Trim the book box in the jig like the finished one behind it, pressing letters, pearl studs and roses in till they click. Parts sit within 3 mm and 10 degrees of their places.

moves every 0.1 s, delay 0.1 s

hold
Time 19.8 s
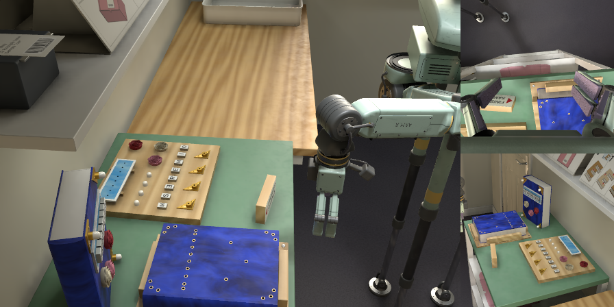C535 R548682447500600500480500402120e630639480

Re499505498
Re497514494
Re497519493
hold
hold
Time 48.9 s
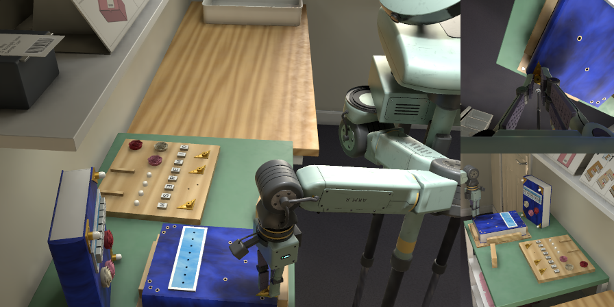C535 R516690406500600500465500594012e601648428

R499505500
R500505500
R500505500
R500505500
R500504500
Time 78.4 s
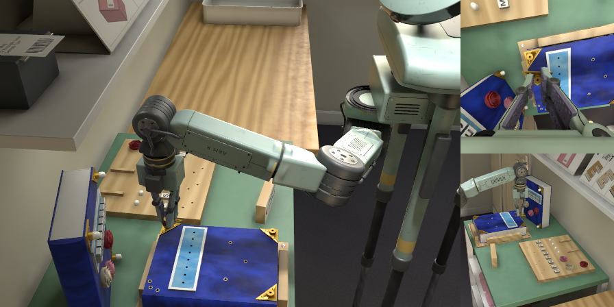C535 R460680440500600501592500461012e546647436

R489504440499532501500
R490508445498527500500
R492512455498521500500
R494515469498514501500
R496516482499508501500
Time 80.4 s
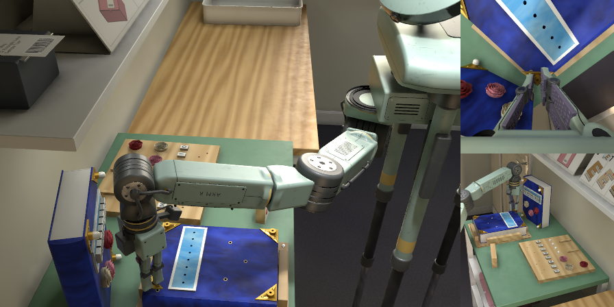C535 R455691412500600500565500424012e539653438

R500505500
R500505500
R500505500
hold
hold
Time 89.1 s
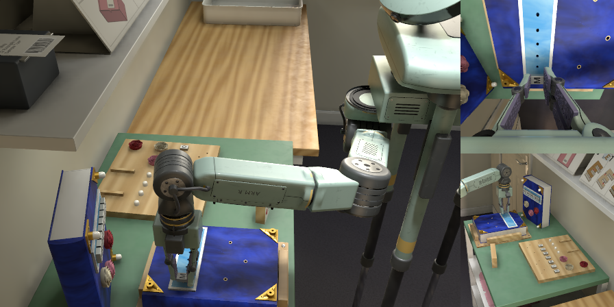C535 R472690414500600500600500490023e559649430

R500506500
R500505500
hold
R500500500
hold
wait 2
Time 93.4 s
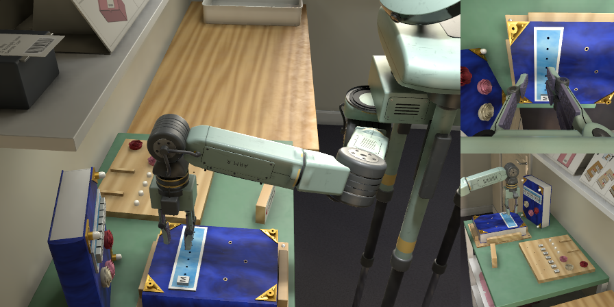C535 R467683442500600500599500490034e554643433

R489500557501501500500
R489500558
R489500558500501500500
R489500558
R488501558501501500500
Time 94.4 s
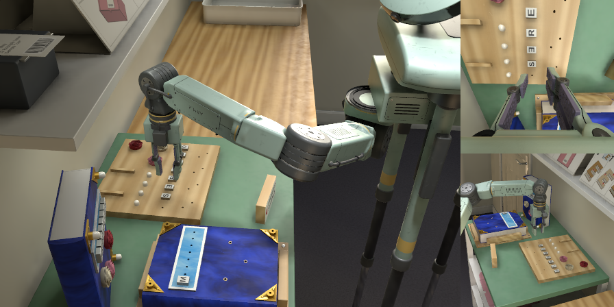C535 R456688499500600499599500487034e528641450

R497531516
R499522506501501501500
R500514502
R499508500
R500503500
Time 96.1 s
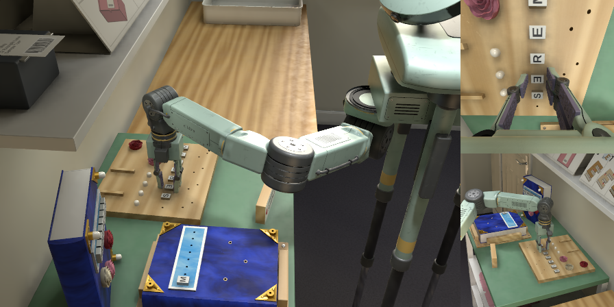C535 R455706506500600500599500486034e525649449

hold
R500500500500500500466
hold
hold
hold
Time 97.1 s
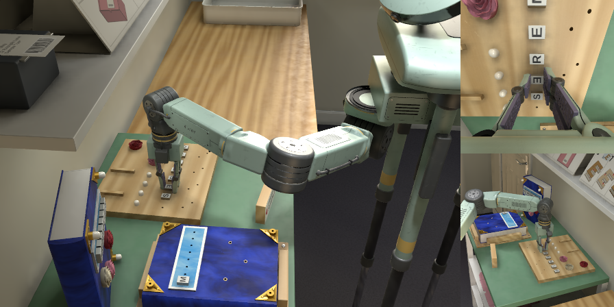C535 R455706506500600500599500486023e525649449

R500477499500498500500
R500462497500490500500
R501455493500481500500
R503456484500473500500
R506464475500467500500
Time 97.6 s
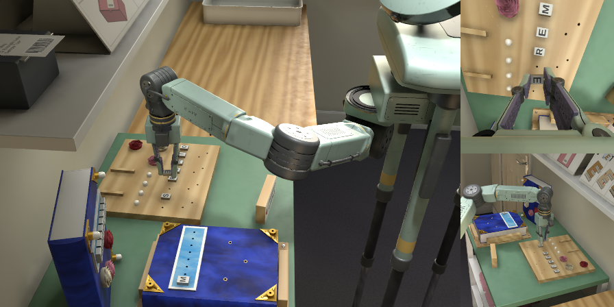C535 R455688502500600500599500510023e529640450

R507475468500464500500
R507484465500463499500e518495489
R507492464500463499500e517501487
R507496463500463500500
R508499465500464500500
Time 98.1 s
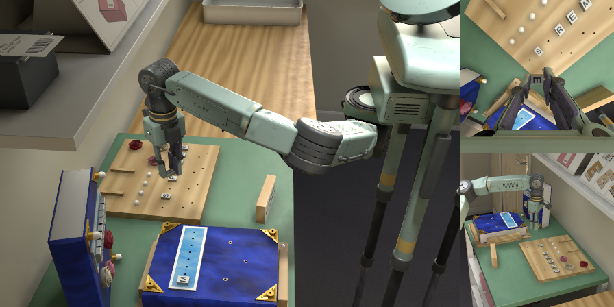C535 R459680484500600500571500570023e539635445

R508500466500464500500
R507500466499464500500e514505489
R506500466499463500500e513507489
R506500466500463500500
R507500467500464500500
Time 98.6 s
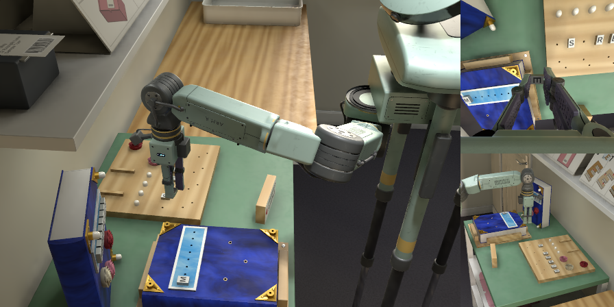C535 R463680464500600500505500600023e548635440

R508500467500464500500
R507500466499464500500
R507499466499464500500e511506493
R507500466500464500500e509510492
R507501464500463500500
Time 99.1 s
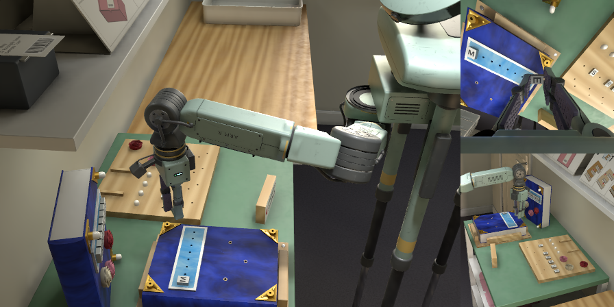C535 R467680448500600500448500585023e554636436

R508500462500463500500
R509501460499464500500e509508493
R508503459499465500500e507513492
R508508461500467500500e507508494
R508510465500472500500
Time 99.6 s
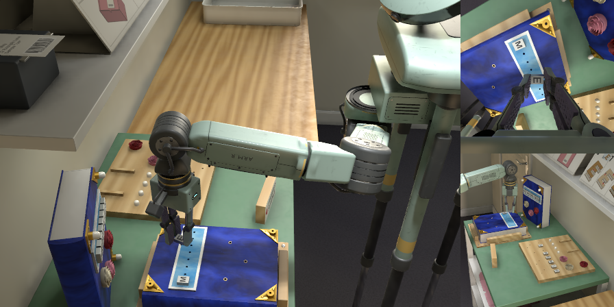C535 R471682425500600501405500530023e559639433

R505512474499480500500
R503513484499489500500
R501510493499495500500
R501506498
R500503500
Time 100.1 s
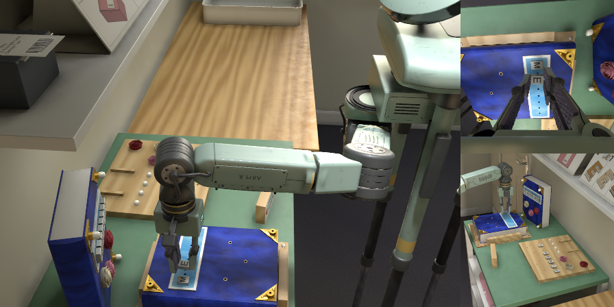C535 R472687419500600500401501515023e560641432

R500502500
hold
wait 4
R500501500
R499503500
R499505500
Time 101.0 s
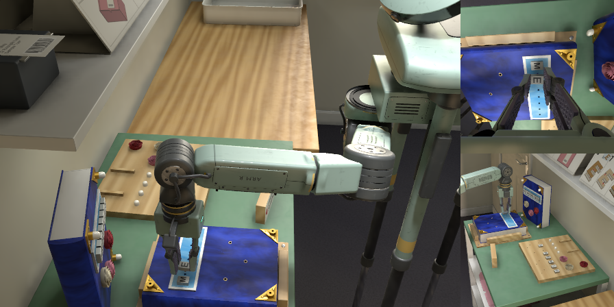C535 R472688419500600500401500516023e560641432

R500506500
R500506500501500501500
R500506500
R500505500500499500500
R500505500500496500500
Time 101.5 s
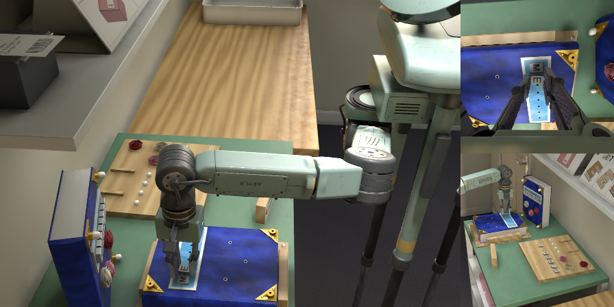C535 R472691419500600500401500515023e561643431

R500504500500495500500
hold
R500501500
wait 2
R500506500
R500510500
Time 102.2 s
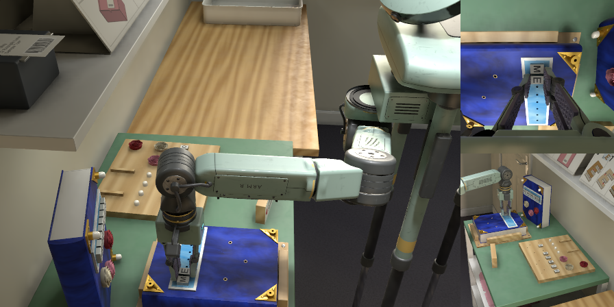C535 R472692419500600500401500511023e561643431

R500513500
R500515500
R500516500
R500514500
R500506500
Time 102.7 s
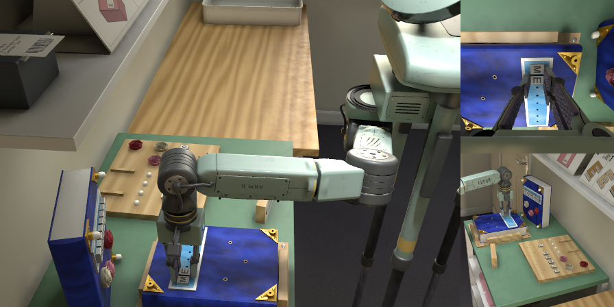C535 R472693419499600500401499511023e561643431

R500500501
R500498501
hold
hold
R500498500
R500500500500500500500
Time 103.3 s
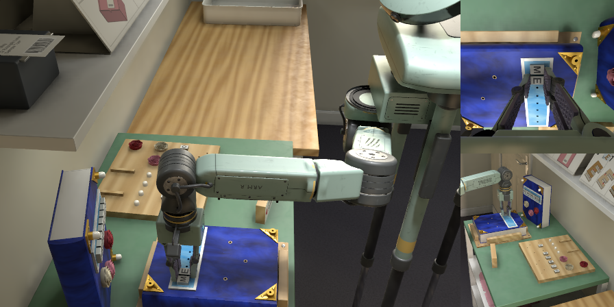C535 R472693419499600500401499511023e562643431

hold
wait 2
R500500500500500500510
R500500500500500500508
hold
hold
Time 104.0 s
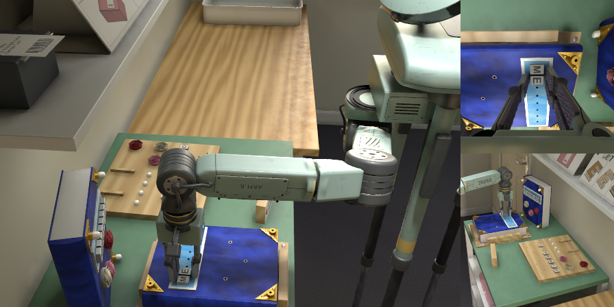C535 R472693419499600500401499511033e562643431

hold
hold
hold
hold
hold
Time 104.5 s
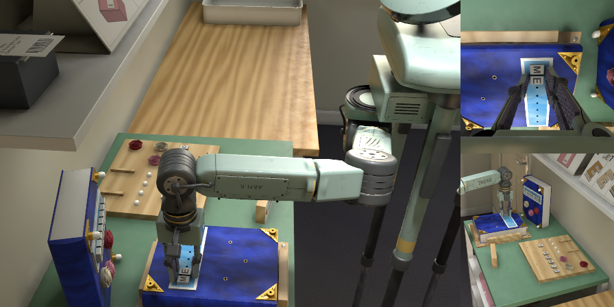C535 R472693419499600500401499511031e562643431

R500489501
R499478505500500499503
R497477523
R494484544
R492491558
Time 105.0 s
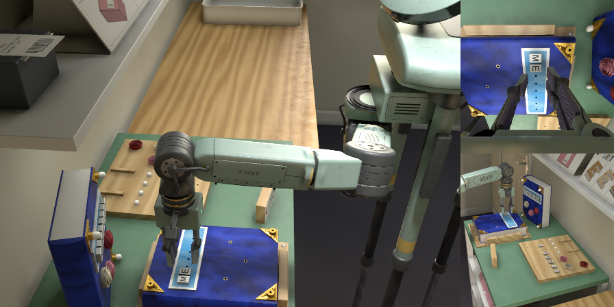C535 R471684431500600499401500511034e560638433

R492496563
R492499566501501500500
R492500567e483501506
R492500565e478508505
R491500567e474504509
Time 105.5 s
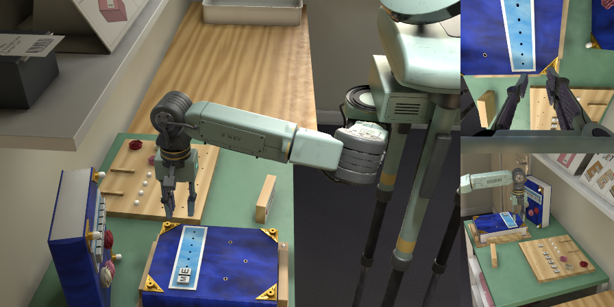C535 R467683463500600500401500512034e552636437

R492500566e473497514
R492500566500501500500e471497517
R492500566e465507517
R491500565e464507520
R491500564
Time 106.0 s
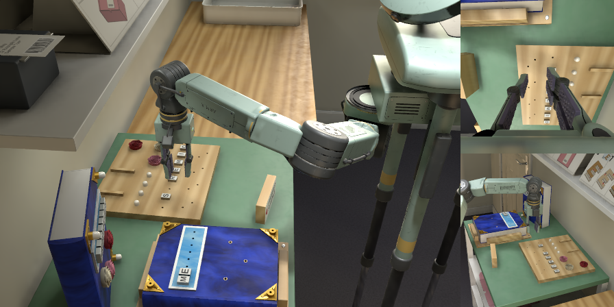C535 R463683497500600499401500513034e535637446

R492501566
R492508565501501501500
R493516559
R494526546
R496532531
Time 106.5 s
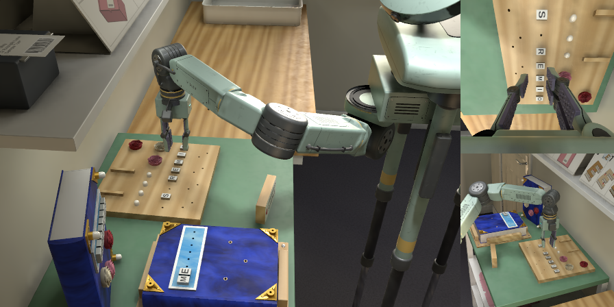C535 R459690529500600500401500514034e519636462

R498530516
R499523507
R499514502
R500509500
hold
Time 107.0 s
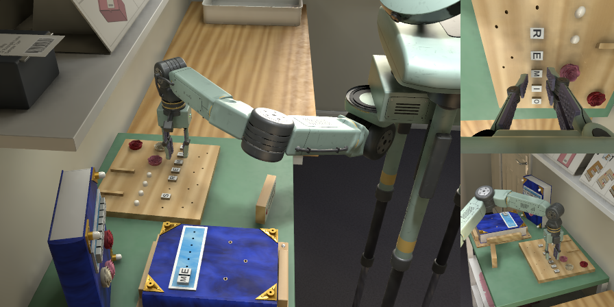C535 R459700534500600500401500514034e516641464

R500501499
R500500500
hold
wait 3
R500507500
R500513500e497509499
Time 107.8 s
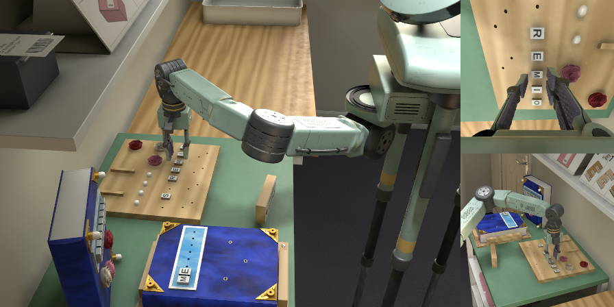C535 R459702534500600500401500514034e516641463

R500514500
R501511500
R501506500
hold
hold
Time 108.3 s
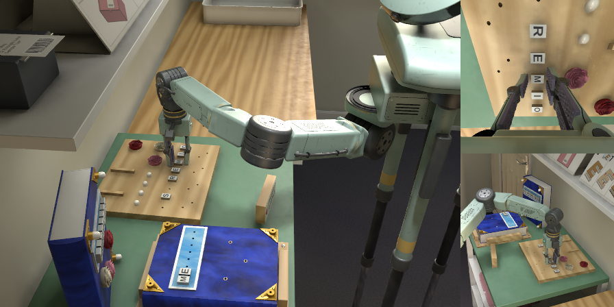C535 R459706534500600500401500514034e515644463

R500500500500500500466
hold
hold
hold
hold
hold
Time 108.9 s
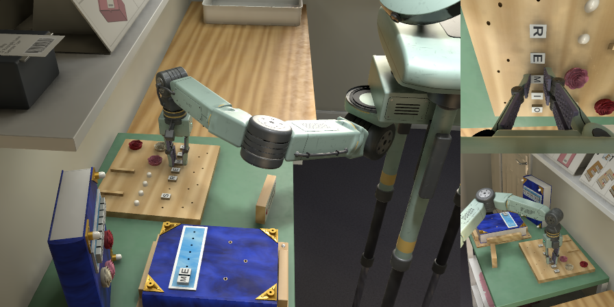C535 R459706534500600500401500514024e515644463

hold
hold
hold
hold
R500489500
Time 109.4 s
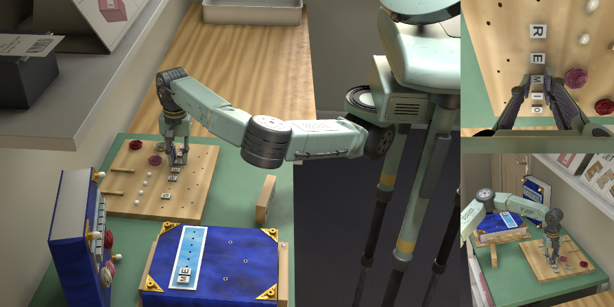C535 R459706534500600500401500514023e515644463

R500477499
R500461496
R501452490
R504453474
R506461457
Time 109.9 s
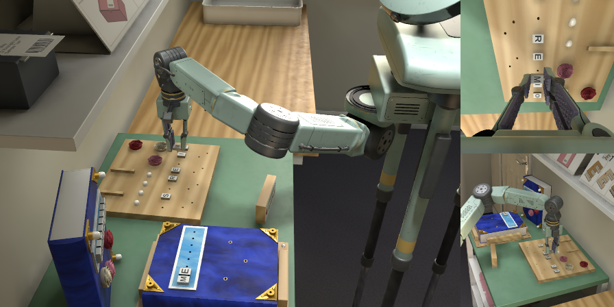C535 R460687529499600500401499514023e520635462

R507475443500501499500
R508489437e530504468
R509498434e531509467
R509500434
R509500433
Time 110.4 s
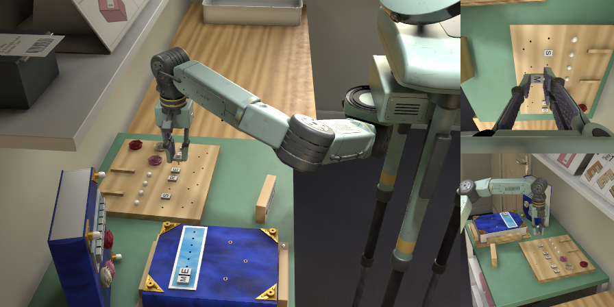C535 R464680496500600501401500515023e537636445

R509500434
R509500433499501500500
R508500435
R508500435
R509501434
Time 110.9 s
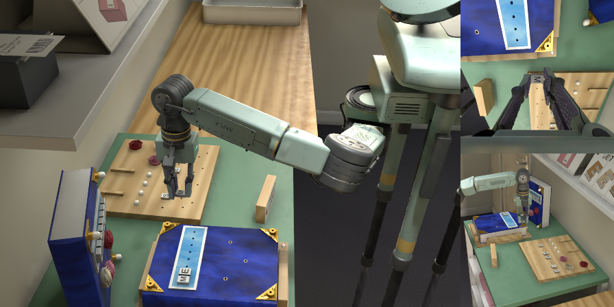C535 R468680460500600500401500516023e552640435

R509501435e517509490
R508502436
R507506445
R506511455
R504514468
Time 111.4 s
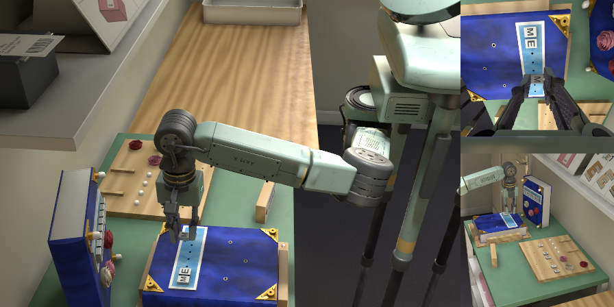C535 R472683429500600501401500516023e560645431

R502513482
R500510492
R500507497
R500504500
hold
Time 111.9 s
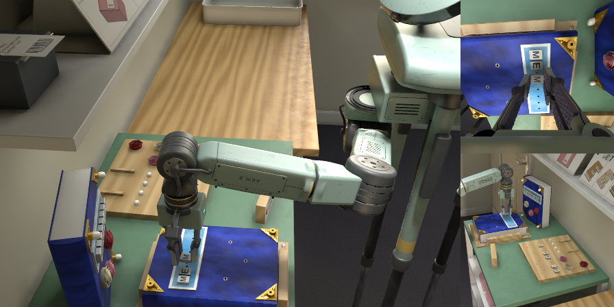C535 R473687424500600500401500516023e561647430

hold
R500500500
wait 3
R500501501
R500504501
R500506500
R500506500
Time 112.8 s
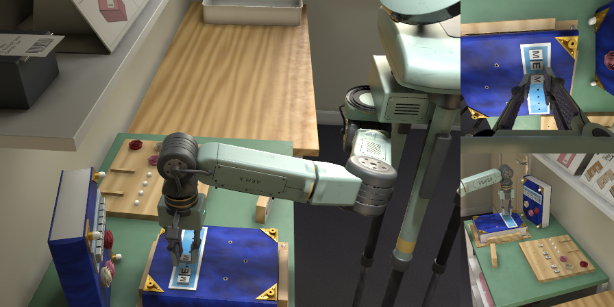C535 R473689425500600500401500516023e561648429

R500505500
R500505500
R500505500500499500500
R500505500500496500500
R500505500500495500500
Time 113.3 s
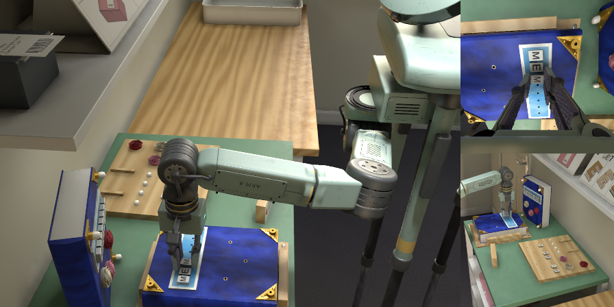C535 R473691425500600500401500514023e561649429

hold
R500500500500501500500
hold
hold
hold
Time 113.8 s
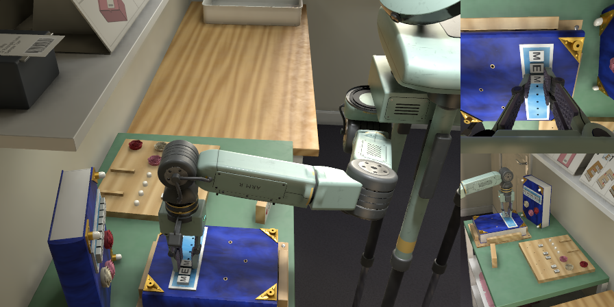C535 R473692425500600500401500512023e562649429

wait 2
R500505500
R500510500
R500513500
R500516500501501499500
hold
R500513500
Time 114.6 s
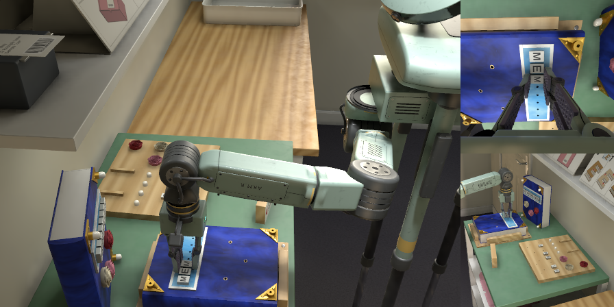C535 R473693424499600500401499513023e562650429

R500506500
R500499500
R500498501
hold
hold
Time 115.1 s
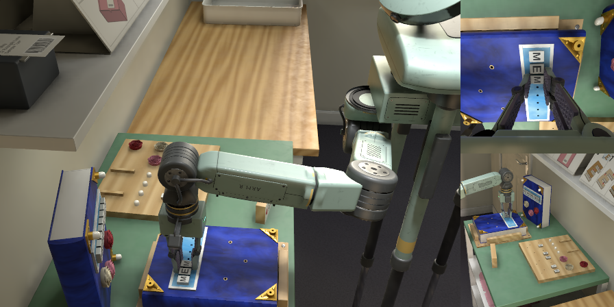C535 R473693425499600500401499513023e562649429

R500500500500500500500
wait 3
R500500500500500500510
R500500500500500500508
hold
hold
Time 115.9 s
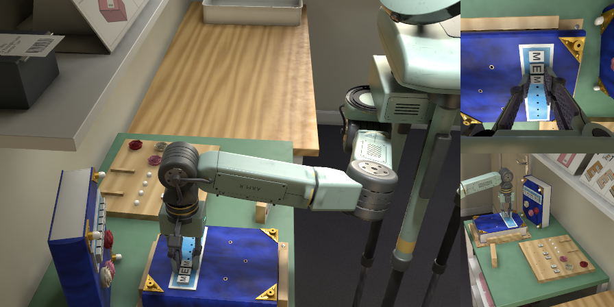C535 R473693425499600500401499513031e562649429

hold
hold
R500489501
R499478506500500499503
R498477524
R496483544
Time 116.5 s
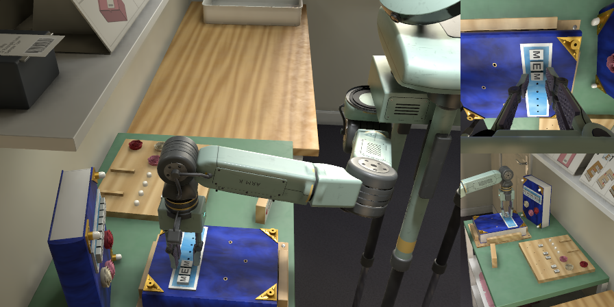C535 R473687426500600500401500513034e560646430

R495491557
R494496563
R494499566
R494500565
R494500564
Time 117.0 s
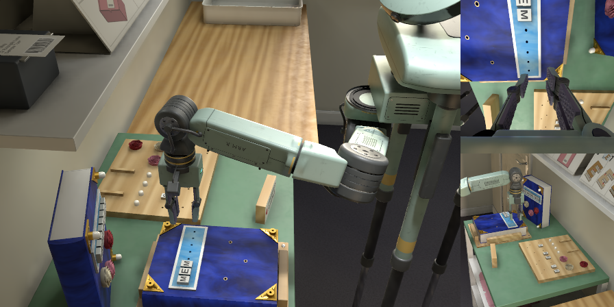C535 R470683458500600499401500513034e554641434

R494500564501501500500e477496512
R494500566e473496515
R494500565e470494519
R494500567e469492522
R494500566e468493525
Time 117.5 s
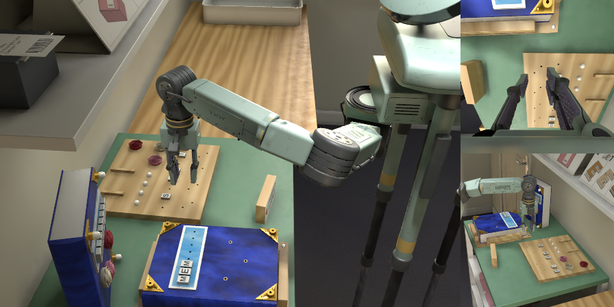C535 R467683496500600500401501514034e539637444

R494500564
R494500565e466497531
R494500565e462508532
R494502566501501501500e462509536
R494508564e466505539
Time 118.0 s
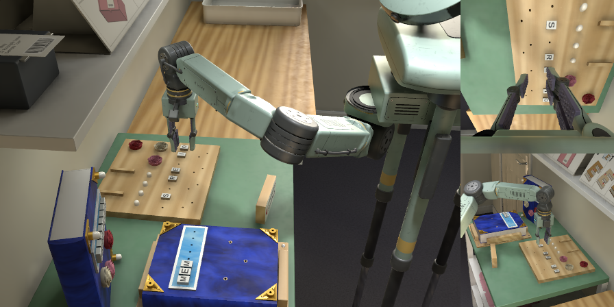C535 R464684530501600500401501514034e520637461

R495515560e471504538
R496525545
R497533532
R498531517
R499523507
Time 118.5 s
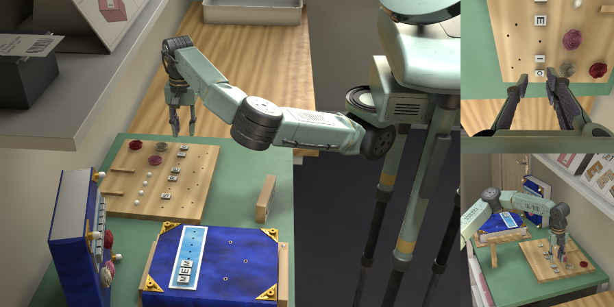C535 R462695552500600500401500514034e509642475

R499514501
R500508500
R500504500
hold
hold
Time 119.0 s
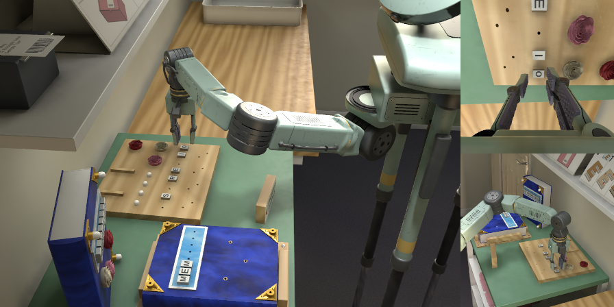C535 R462701553500600500401500514034e508643475

hold
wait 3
R499507500
R497513499
R498514499
R499510500
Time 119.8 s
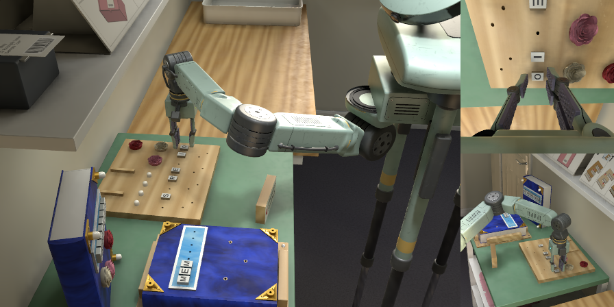C535 R461705552500600500401500514034e508645475

R500506500
hold
R500501500
R500500500500500500466
hold
hold
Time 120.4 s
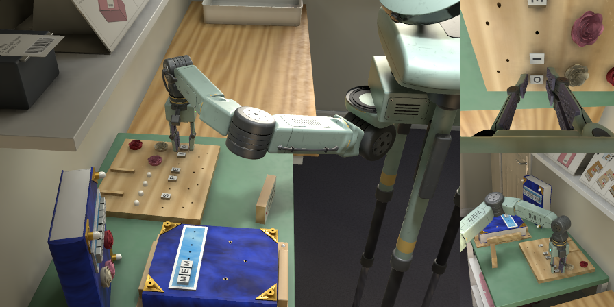C535 R461706552500600500401500514029e507646474

hold
hold
hold
hold
hold
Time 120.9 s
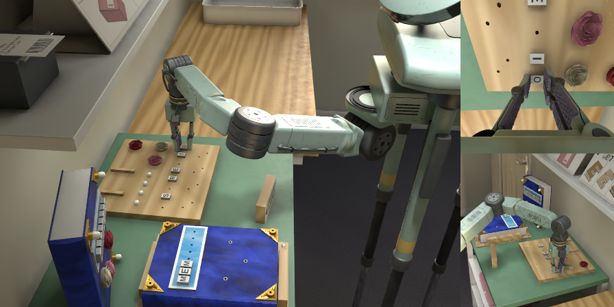C535 R461706552500600500401500514023e507646474

hold
hold
R500490500
R501477499
R501461496
R501451490
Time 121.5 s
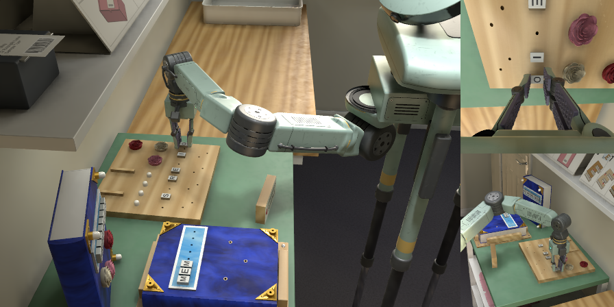C535 R462698552500600500401500515023e509642475

R502452474e515483487
R504461456e521488475
R505475442e527494464
R506488437e529500461
R507497434499501499500e531505460
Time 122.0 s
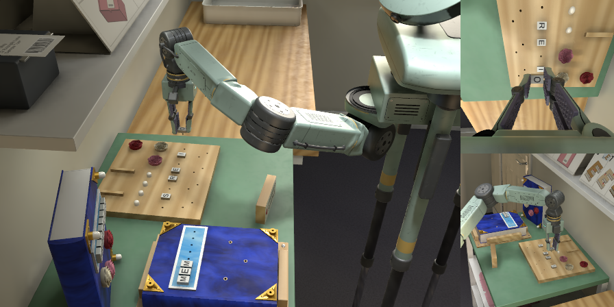C535 R464680529499600501401499514023e521636460

R507501433e532506463
R506501434e532507466
R506500434e532509469
R506500434
R507500434
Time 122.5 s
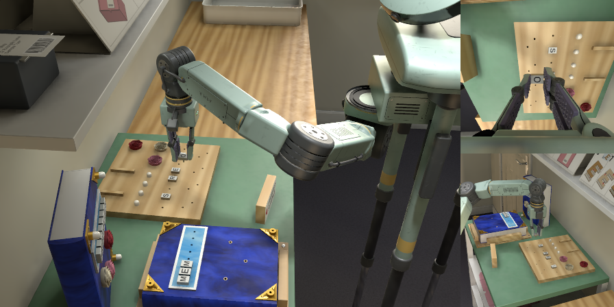C535 R467680497500600500401500515023e538641443

R507500433
R506500435
R506500435
R506500436
R507501434499501500500e522498492
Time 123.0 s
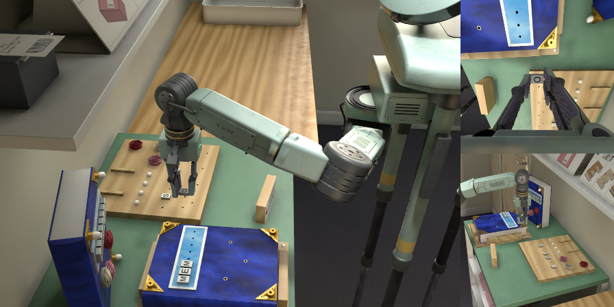C535 R470680462500600500401500515023e553644433

R506503436e520495495
R505506443
R504510453
R503513468
R502514482
